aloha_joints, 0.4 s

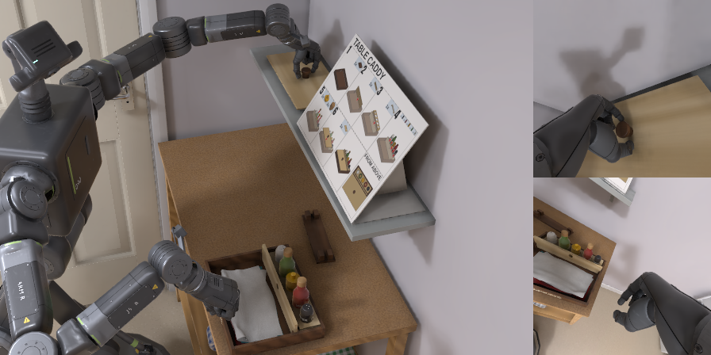R joints 40 59 -34 120 59 -78 34, 438 -254 250, -6 7 -100, 98 21 -5, 3, tips 15 34 124, 16 60 125, 7 44 74, -10 40 66, -21 39 60. L joints 96 61 -84 58 -118 73 -138, 570 592 360, 0 0 -100, -73 -68 0, 25, tips 15 -19 124, 15 -75 125, 6 -43 74, -10 -40 66, -21 -39 60. Torso joints 395. Base. Camera 623 -1235 1468, -7 76 -64, 99 11 2
[1.680, 1.059, -1.463, 1.019, -2.051, 1.278, -2.415, 0.26, 0.015, -0.019, 0.124, 0.015, -0.075, 0.125, 0.006, -0.043, 0.074, -0.010, -0.040, 0.066, -0.021, -0.039, 0.060, 0.703, 1.037, -0.601, 2.090, 1.032, -1.364, 0.598, 0.03, 0.015, 0.034, 0.124, 0.016, 0.060, 0.125, 0.007, 0.044, 0.074, -0.010, 0.040, 0.066, -0.021, 0.039, 0.060, 0.395, 0.000, 0.000, 0.000]

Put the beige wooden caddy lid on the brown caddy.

[1.680, 1.060, -1.463, 1.022, -2.051, 1.279, -2.412, 0.21, 0.015, -0.024, 0.124, 0.015, -0.070, 0.125, 0.006, -0.043, 0.074, -0.010, -0.040, 0.066, -0.021, -0.039, 0.060, 0.704, 1.036, -0.601, 2.089, 1.032, -1.364, 0.597, 0.03, 0.015, 0.034, 0.124, 0.015, 0.060, 0.126, 0.007, 0.044, 0.074, -0.010, 0.040, 0.066, -0.021, 0.039, 0.059, 0.395, 0.000, 0.000, 0.000]
